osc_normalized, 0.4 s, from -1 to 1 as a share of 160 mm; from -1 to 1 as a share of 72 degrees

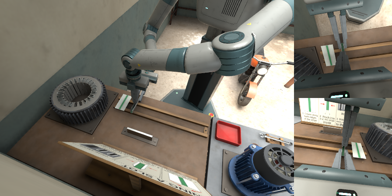R 559 -122 25, 83 35 -43, 39 -92 0, 12. L 592 -110 52, 0 0 -100, -39 92 0, 0. Base. Camera 919 258 670, -48 -42 -77, -68 73 2

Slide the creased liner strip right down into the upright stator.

[0.000, 0.003, 0.000, 0.000, 0.000, 0.000, 0.81, -0.006, 0.002, -0.010, 0.000, 0.000, 0.000, 0.92, 0.000, 0.000, 0.000]
